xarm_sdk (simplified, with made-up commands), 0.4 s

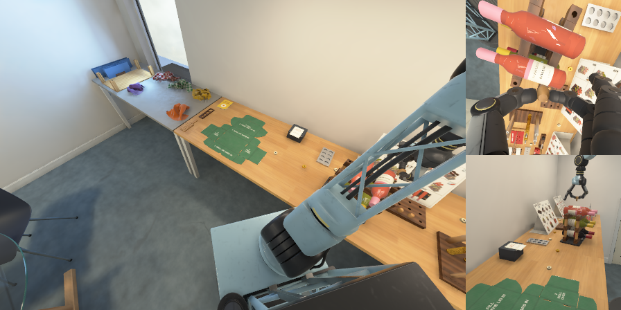R 202 -629 336, 0 -3 -100, 74 -67 2, 18, tips 0 -22 157, 30 95 177, 0 19 159, -30 95 176. Base. Camera 13 185 922, 61 -14 -78, -23 -97 0
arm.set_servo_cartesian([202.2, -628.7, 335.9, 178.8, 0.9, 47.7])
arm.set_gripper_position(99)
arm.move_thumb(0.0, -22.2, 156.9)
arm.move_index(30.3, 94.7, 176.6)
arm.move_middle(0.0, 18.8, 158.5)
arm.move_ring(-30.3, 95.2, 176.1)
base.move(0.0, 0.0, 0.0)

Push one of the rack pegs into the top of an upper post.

arm.set_servo_cartesian([266.0, -542.8, 335.6, 179.1, 0.8, 61.4])
arm.set_gripper_position(15)
arm.move_thumb(0.0, -11.4, 152.0)
arm.move_index(30.3, 94.3, 176.8)
arm.move_middle(0.0, 0.4, 148.8)
arm.move_ring(-30.3, 95.9, 175.9)
base.move(0.1, 0.0, 0.0)
